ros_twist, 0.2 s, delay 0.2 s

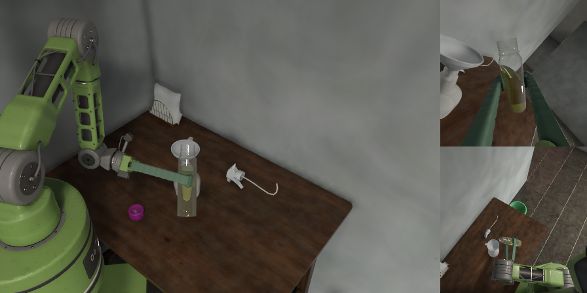R 476 225 220, 94 -29 -18, -8 -69 72, 61. Camera 489 -709 1170, 8 75 -66, 99 -10 0

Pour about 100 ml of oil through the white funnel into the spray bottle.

twist: {linear: {x: -0.017, y: 0.025, z: 0.033}, angular: {x: -0.51, y: 0.06, z: 0.02}}
gripper: {position: 0.050}
